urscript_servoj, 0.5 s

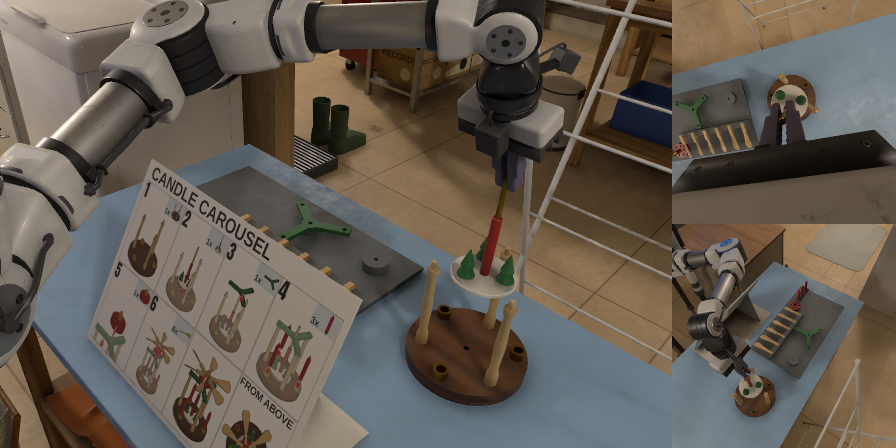R joints -28 108 81 88 91 89 -62, 831 -167 323, 37 1 -93, 1 -100 0, 7. Torso joints 674. Base. Camera 199 -473 685, 60 57 -56, 71 -70 5
servoj([-0.4931, 1.8910, 1.4169, 1.5360, 1.5906, 1.5543, -1.0759])
rq_move(238)
set_torso([0.674])
set_base([0.000, 0.000, 0.0000])

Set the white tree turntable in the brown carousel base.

servoj([-0.5158, 1.7563, 1.5223, 1.6383, 1.7221, 1.4494, -1.1518])
rq_move(254)
set_torso([0.675])
